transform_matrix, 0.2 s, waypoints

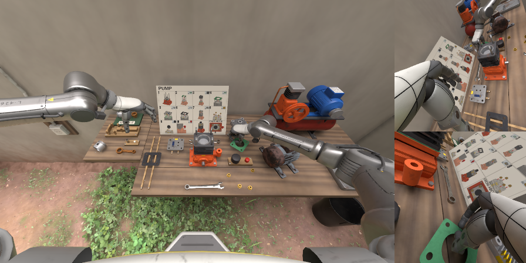R 660 -224 20, 1 2 -100, 57 82 3, 0, tips 18 39 123, 19 63 124, 7 47 73, -11 43 65. L 548 235 280, 0 0 -100, -62 79 0, 99, tips 9 7 134, 25 -109 135, 7 -109 136, -11 -109 131. Base. Head 0 49. Camera 134 0 713, 66 0 -75, 0 -100 0
right matrix: -0.819 0.574 0.013 0.660 0.574 0.818 0.022 -0.224 0.002 0.025 -1.000 0.020; gripper: 0.000; thumb: 0.018 0.039 0.123; index: 0.019 0.063 0.124; middle: 0.007 0.047 0.073; ring: -0.011 0.043 0.065
left matrix: -0.787 -0.617 0.002 0.548 -0.617 0.787 0.000 0.235 -0.001 -0.001 -1.000 0.280; gripper: 0.099; thumb: 0.009 0.007 0.134; index: 0.025 -0.109 0.135; middle: 0.007 -0.109 0.136; ring: -0.011 -0.109 0.131
base: 0.000 0.000 0.000
head: 0.001 0.850

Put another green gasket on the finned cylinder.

right matrix: -0.760 0.650 0.014 0.660 0.650 0.760 0.020 -0.224 0.003 0.024 -1.000 0.061; thumb: 0.018 0.046 0.120; index: 0.020 0.056 0.121; middle: 0.007 0.047 0.071; ring: -0.011 0.044 0.063
left gripper: 0.100; thumb: 0.009 0.007 0.133; ring: -0.011 -0.110 0.131
